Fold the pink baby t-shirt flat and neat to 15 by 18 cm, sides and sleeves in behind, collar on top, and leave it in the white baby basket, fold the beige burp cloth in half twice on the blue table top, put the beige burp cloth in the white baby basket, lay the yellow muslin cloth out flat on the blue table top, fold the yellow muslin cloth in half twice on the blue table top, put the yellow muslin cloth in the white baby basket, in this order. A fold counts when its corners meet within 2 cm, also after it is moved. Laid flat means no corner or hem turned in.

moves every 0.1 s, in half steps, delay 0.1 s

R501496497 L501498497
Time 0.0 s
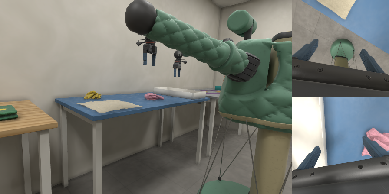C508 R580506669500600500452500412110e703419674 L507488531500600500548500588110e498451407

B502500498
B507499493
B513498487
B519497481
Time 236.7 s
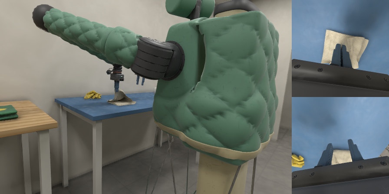C508 R489527613487598488590506456040e622465614 L448533552498600504430496571002e389441443

L492408511503500496500e507474492
L492406511505500496500e507476492
L492402511505500496500e506478490
L492398511504500494500e507480492
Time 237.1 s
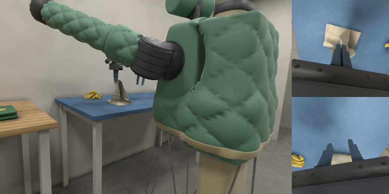C508 R489527613487598488590506456040e622465614 L446513555501600507430496571002e390434439

L492398511504500494500e507482497
L494402510504500494500e508482498
L494400510504500494500e510482502
L494400510505500496500e511484504
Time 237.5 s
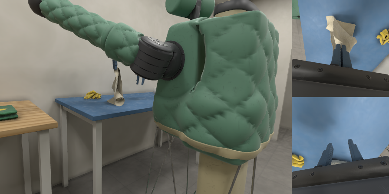C508 R489527613487598488590506456040e622465614 L445492557506599509430498571002e392428435

L492398511505500496500e512482506
L492400511504500494500e511484510
L494400510506500493500e511484510
L494400510506500493500e514482511
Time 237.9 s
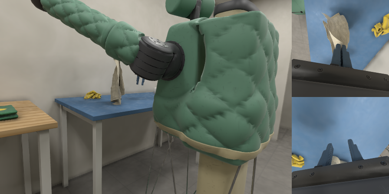C508 R489527613487598488590506456040e622465614 L443470560510599512430498571002e395422434

L494404510504502494500
L494406510505500496500
L493412508505500496500
L494420505505500496500e516486519
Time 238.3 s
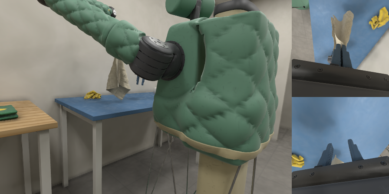C508 R489527613487598488590506456040e622465614 L441449563514598515430499571002e398417435

L495432504505500496500e516486519
L497440504503500496500
L499452503503500496500
L498468501
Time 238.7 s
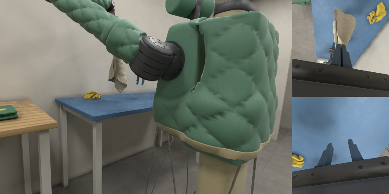C508 R489527613487598488590506456040e622465614 L441434565518597518430500572002e401414436

L497478499
hold
hold
hold
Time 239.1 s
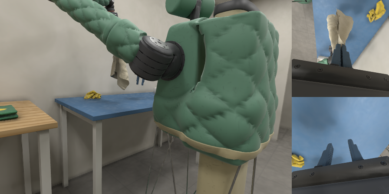C508 R489527613487598488590506456040e622465614 L440431565518597518430500571002e402413437

hold
hold
hold
hold
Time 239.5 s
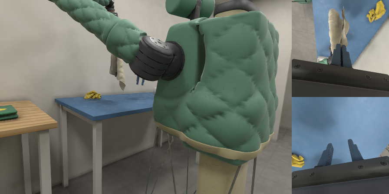C508 R489527613487598488590506456040e622465614 L440432565518597518430500571002e402413437

hold
hold
hold
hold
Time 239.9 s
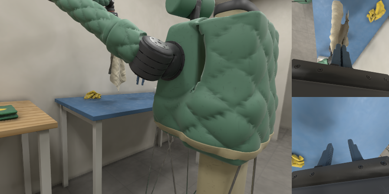C508 R489527613487598488590506456040e622465614 L440432565518597518430500572002e402413437

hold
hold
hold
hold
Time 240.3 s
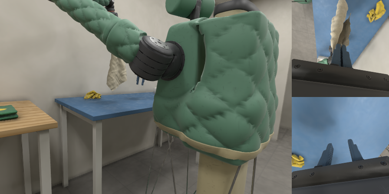C508 R489527613487598488590506456040e622465614 L440432565518597518430500572002e402413437

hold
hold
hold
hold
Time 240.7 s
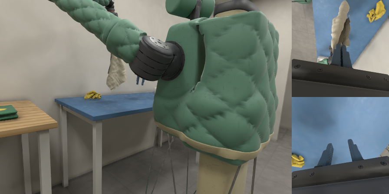C508 R489527613487598488590506456040e622465614 L440432565518597518430500572002e402413437

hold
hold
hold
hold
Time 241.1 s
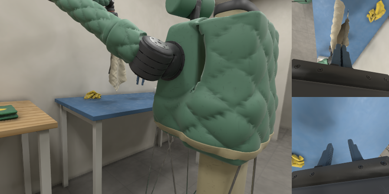C508 R489527613487598488590506456040e622465614 L440432565518597518430500572002e402413437

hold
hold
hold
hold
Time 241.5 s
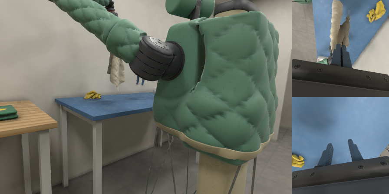C508 R489527613487598488590506456040e622465614 L440432565518597518430500572002e402413437

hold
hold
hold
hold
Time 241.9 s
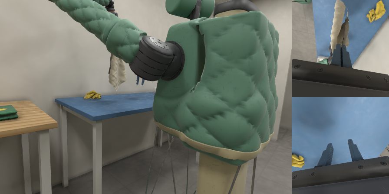C508 R489527613487598488590506456040e622465614 L440432565518597518430500572002e402413437

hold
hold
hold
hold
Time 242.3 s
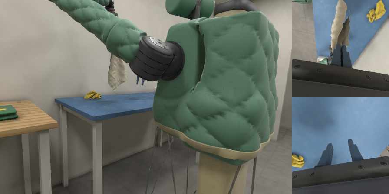C508 R489527613487598488590506456040e622465614 L440432565518597518430500572002e402413437

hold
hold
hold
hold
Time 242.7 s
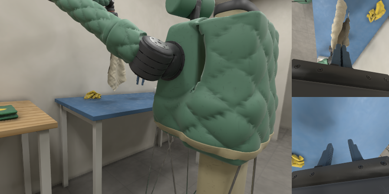C508 R489527613487598488590506456040e622465614 L440432565518597518430500572002e402413437

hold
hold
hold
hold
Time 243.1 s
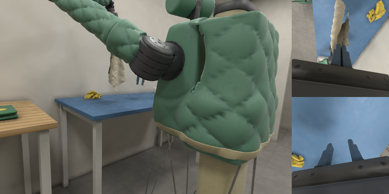C508 R489527613487598488590506456040e622465614 L440432565518597518430500572002e402413437

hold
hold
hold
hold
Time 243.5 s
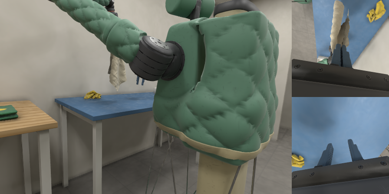C508 R489527613487598488590506456040e622465614 L440432565518597518430500572002e402413437

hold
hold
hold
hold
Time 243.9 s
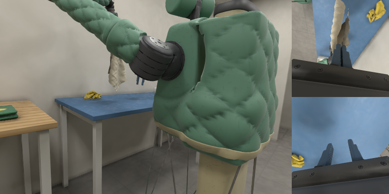C508 R489527613487598488590506456040e622465614 L440432565518597518430500572002e402413437

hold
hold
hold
R498494496498500501500 L499496494502502499500
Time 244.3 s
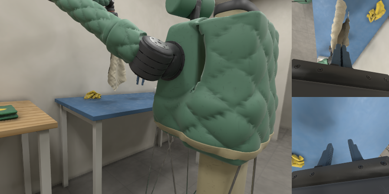C508 R489527613487598488590506456040e622465614 L440432565518597518430500572002e402413437

R497492495496502502500 L499496494502506499500
R497490493495504504500 L500498496503510501500
R494488492494504505500 L501498497504512503500
R494486492493506508500 L501496497504516503500
